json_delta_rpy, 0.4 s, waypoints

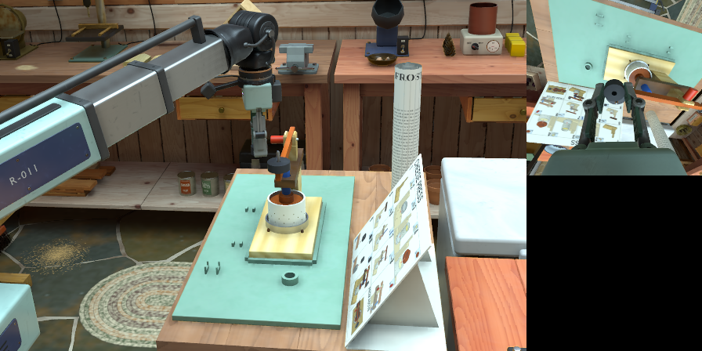R 631 -387 966, 0 0 -100, 97 26 0, 32. Base. Camera -651 -623 1487, 90 16 -41, 16 -99 -5

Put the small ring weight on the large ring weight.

{"arm": {"position": {"x": 14.3, "y": -35.1, "z": 15.8}, "rotation": {"roll": -0.1, "pitch": 0.0, "yaw": 0.0}, "grip": 0.00}, "base": {"forward": -0.1, "left": 0.0, "turn_left": 0.0}}
